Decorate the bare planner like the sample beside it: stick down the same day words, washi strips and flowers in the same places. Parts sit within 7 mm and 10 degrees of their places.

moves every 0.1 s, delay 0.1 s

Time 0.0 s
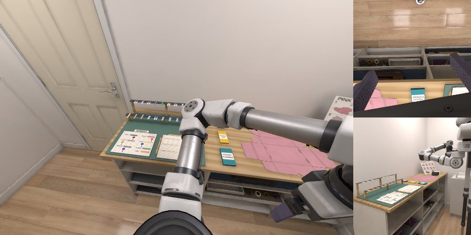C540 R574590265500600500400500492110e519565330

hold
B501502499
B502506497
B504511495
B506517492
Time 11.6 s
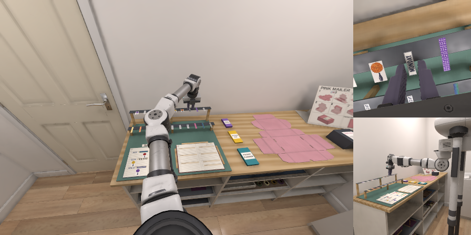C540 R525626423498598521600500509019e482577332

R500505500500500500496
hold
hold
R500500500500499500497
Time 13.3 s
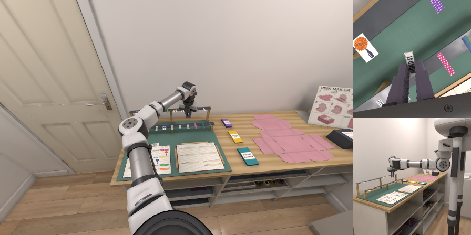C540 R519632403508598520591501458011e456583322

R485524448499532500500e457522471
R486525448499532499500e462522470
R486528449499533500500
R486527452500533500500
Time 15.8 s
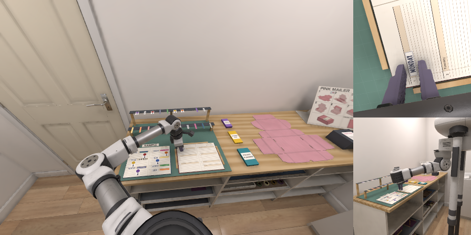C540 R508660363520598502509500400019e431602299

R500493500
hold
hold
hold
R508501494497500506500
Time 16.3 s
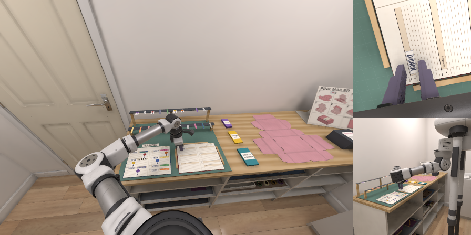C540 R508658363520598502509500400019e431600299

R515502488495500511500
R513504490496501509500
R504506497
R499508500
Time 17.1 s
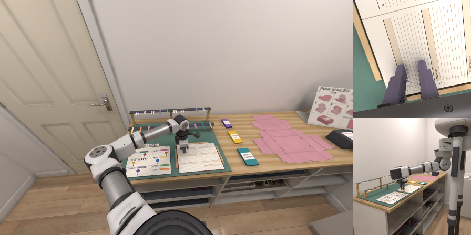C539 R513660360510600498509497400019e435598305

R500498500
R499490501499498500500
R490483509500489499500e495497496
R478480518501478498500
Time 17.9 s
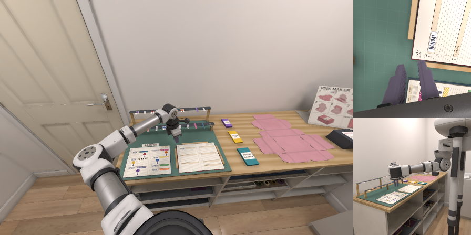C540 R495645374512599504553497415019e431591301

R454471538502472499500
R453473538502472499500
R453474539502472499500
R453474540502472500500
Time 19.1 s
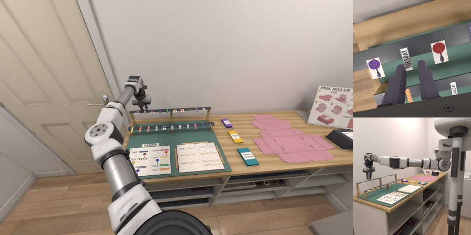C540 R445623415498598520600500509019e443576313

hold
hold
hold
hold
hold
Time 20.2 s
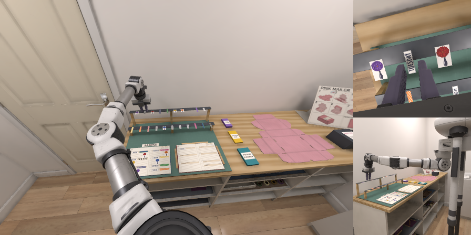C540 R444623416497598521600501510019e443576313

R498511500
R499506500
R500502500
R500500500500500499497
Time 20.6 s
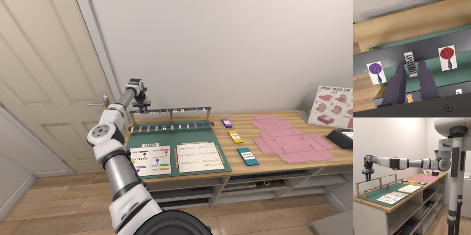C540 R444627416497598521600501509017e443578313

hold
R500500500500500500497
hold
hold
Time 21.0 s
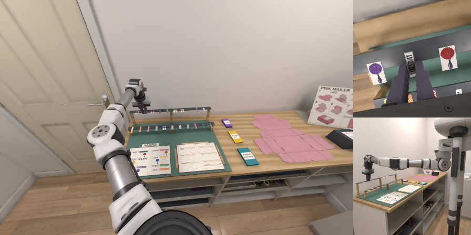C540 R444627416498598521600500509012e443578313

hold
R500499500
R500494499
R502490496500502500500
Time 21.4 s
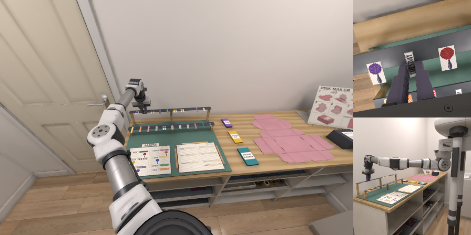C540 R444627416498598521600500509012e443578313

R512496487500511500500
R524506477500521500500
R536515466500527500500e473518474
R543519458500529500500
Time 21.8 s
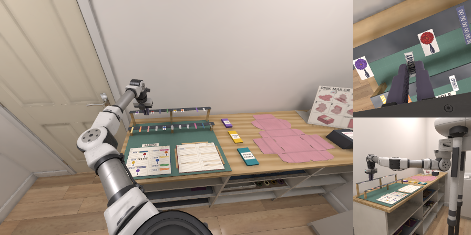C540 R453628407503598521599501484012e435580306

R547521454500529500500
R548521453500528500500
R549522453500528499500
R548522453499529499500
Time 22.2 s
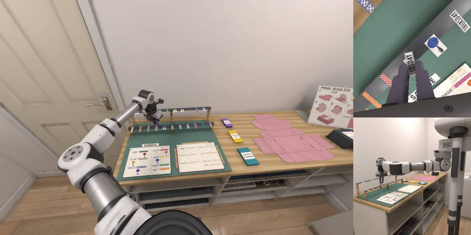C540 R472636388510598518584501446012e426588296

R548522452499529500500
R548521452500529500500
R548522452500528499500
R547521454499528499500
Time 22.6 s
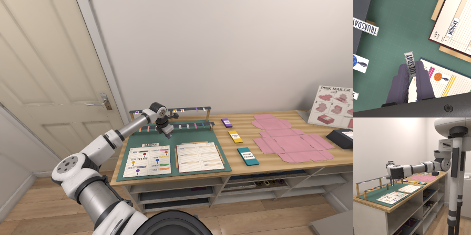C540 R490644371516598513560501420012e424592292

R544521456499529500500
R540520460500528500500
R529519471500525500500
R517518483499521499500
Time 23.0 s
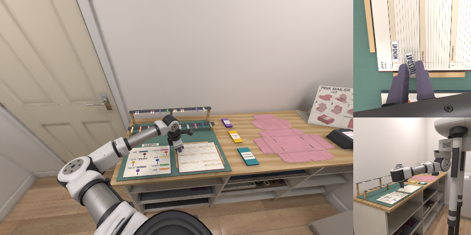C540 R507653353520598506524501403012e425597292

R507512493499512499500
R502504498500504500500
hold
hold
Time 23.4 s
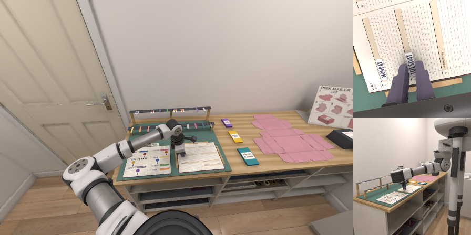C540 R510656350521598502509500400012e426599293

hold
hold
R499500500
hold
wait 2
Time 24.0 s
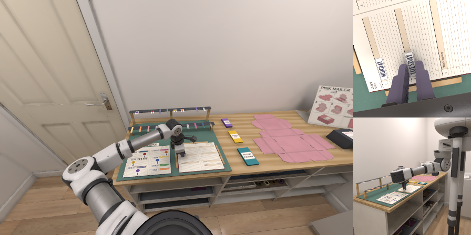C540 R510656350520598502509500400012e426599293

R499504500
R499508501
R499508501e501508498
R500504500500500500507
hold
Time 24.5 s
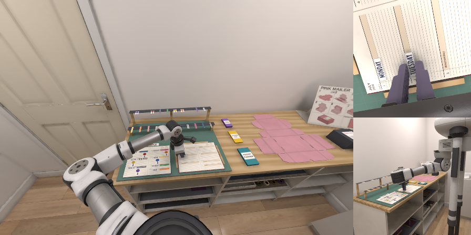C540 R509659350520598502509500400012e426601293

R500500500
hold
hold
R500496500
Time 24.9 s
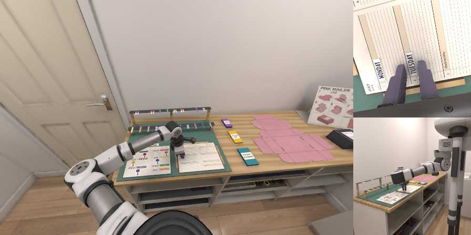C540 R509660350520598502509500400019e426602293

R500492500
R500493500
hold
hold
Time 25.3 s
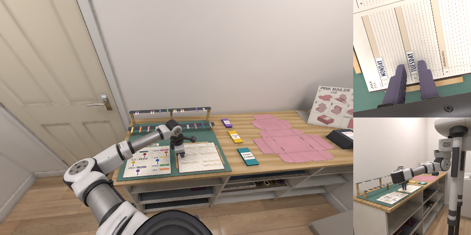C540 R509657351520598502509500400019e426600293

hold
R508501493497500506500
R514502488495500511500
R512504490
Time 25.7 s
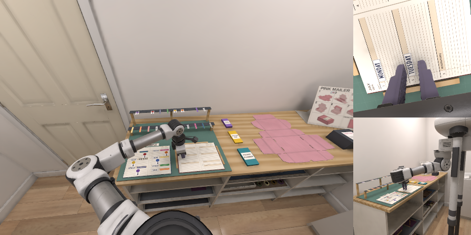C540 R512657349515599500509498400019e427599295

R505506497499500503500
R500508499
R500509500
R500506500
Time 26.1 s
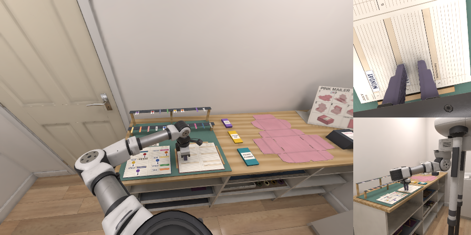C540 R514660347510599498509497400019e431598300

R500506500
R500506500499500500500
hold
R500505500
R500498500
R500491501499498500500
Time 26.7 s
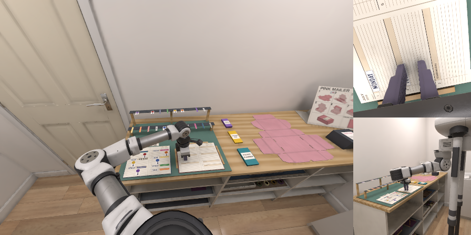C539 R513660347510600498509497400019e431598300

R499487509500487499500
R498486519501475498500
R497485529501469498500
R497483535501468498500
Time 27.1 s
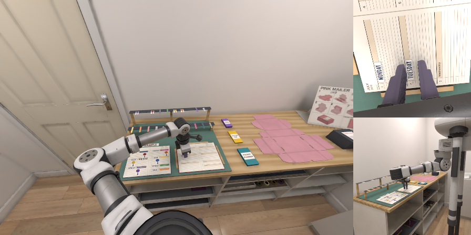C540 R513655351511599500527497404019e431596300

R496482537502468498500e507496509
R495482538502468499500e508496510
R495482538502468499500e510494512
R496482538502468499500
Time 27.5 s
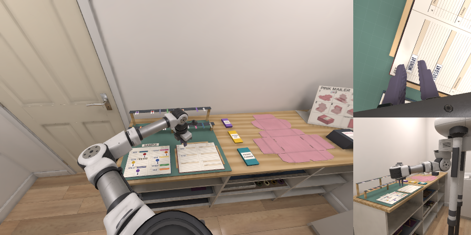C540 R511648366512599508567498426019e434594304

R495483538503467499500
R494484538503467500500
R495487537502468500500
R495492534502469500500
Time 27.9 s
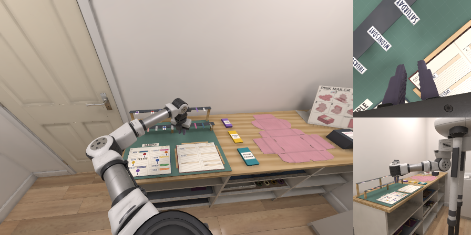C540 R509641382507598516594499465019e439590310

R495497527502472501500
R496499519502477501500
R498500510502486501500
hold
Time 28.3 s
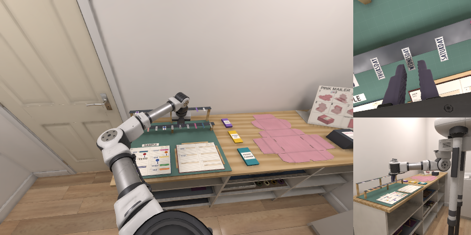C540 R507638393499598520600500505019e446587316

hold
R500500500
R500501500
R499506500
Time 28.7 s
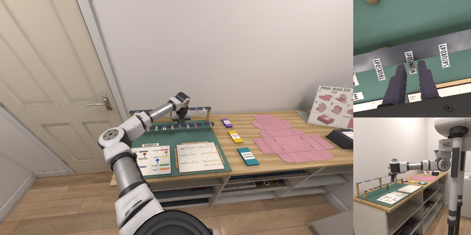C540 R507638394498598521600500509019e446587316

R499511499500500500497
R499510499
R500506499
R500502499499500500497
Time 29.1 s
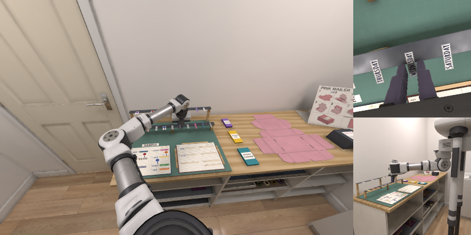C540 R507642394498598521600500509016e446588316

R500501500
R500500500500500500497
hold
hold
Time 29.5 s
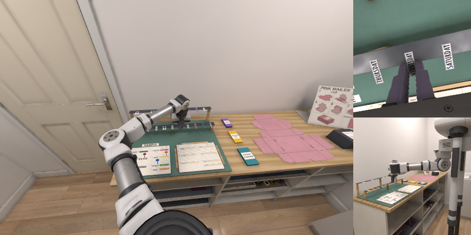C540 R507642394498598521600500509012e446588316

R500499500500500500496
R500494499500500500509
R501489496500502500500
R501491487500513500500
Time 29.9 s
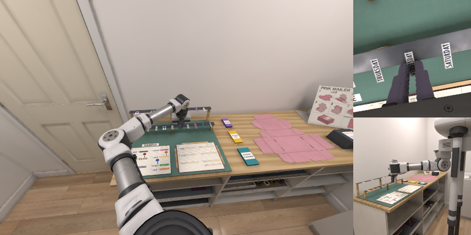C540 R507640394498598521600500509011e446588316

R502497476500525500500e483504486
R503504465500531499500e476509479
R504509456500532499500e475511476
R503512453500532500500e475511474
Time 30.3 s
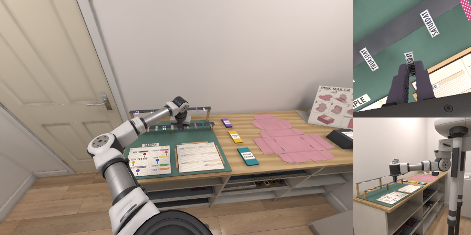C540 R508640382505598520597500474012e439588310

R503513453500533500500e479512475
R503515452500533500500
R504515452500532500500
R503514453499532500500
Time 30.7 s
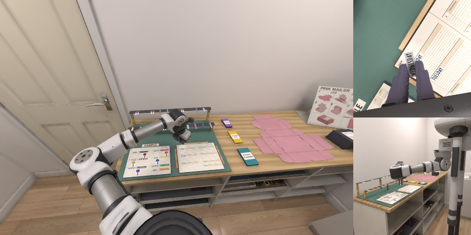C540 R509646362514598516574501433012e430594299

R503514453499532500500
R503514456500532500500
R503515461500531500500
R501515473499528500500
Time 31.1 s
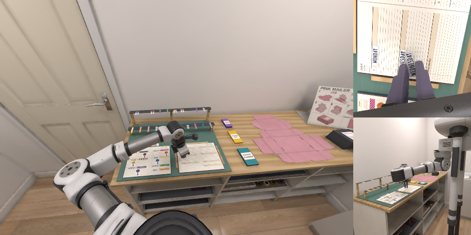C540 R511652343519598508536501407012e424597290

R501515485499523500500
R500510495500514500500
hold
hold
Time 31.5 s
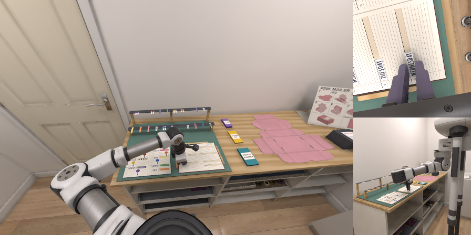C540 R511657338521598502509500400012e422599287

R500499500
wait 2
R500504500
R500508500
R500507500
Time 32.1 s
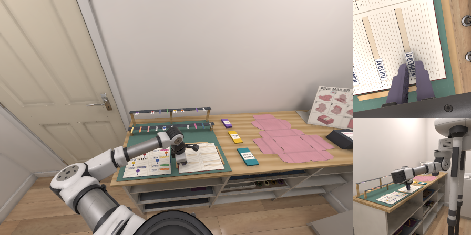C540 R511658338521598502510500400012e422599287

R500503500500500500510
R500501500500500500507
hold
hold
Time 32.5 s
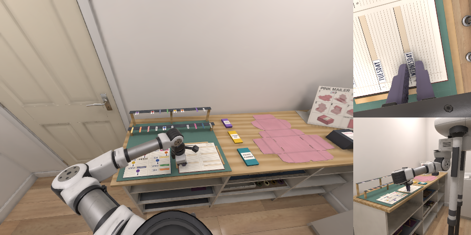C540 R511660338521598502510500400017e422600287

R500499500
R500496500
R500492500
hold
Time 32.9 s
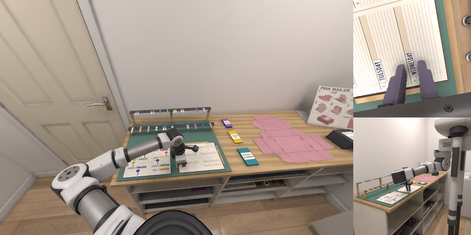C540 R511659338521598502510500400019e422599287

hold
R500500500
hold
R501500499499500501500
R508501494497500506500e509497517
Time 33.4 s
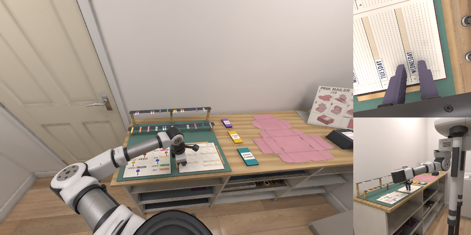C540 R511658338521598502510500400019e422598287

R514502489496500510500
R512504491497501508500
R504506497
R500508500499500501500
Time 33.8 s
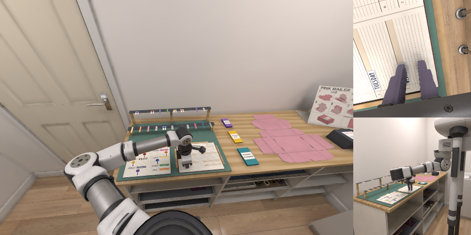C540 R515658334510599498509497400019e427596295

R500509500
R501506500500500500500
hold
hold
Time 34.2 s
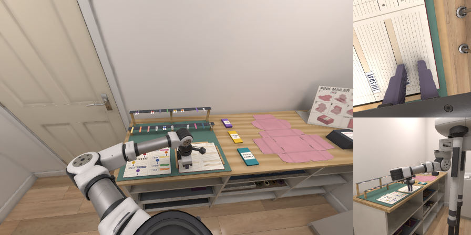C539 R515660335510600498509497400019e428597297

R500498500
R500491501499498499500
R497487511500487499500
R492486523501475498500
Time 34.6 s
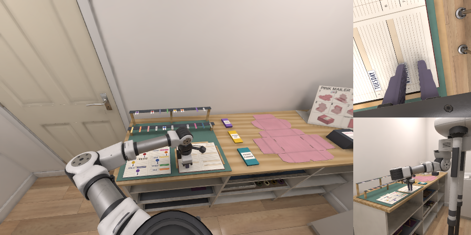C540 R515657336510599498516497401019e427595296

R488486536501469498500
R485484544501467498500e501498502
R484483547502467498500e504499505
R484483547502468499500
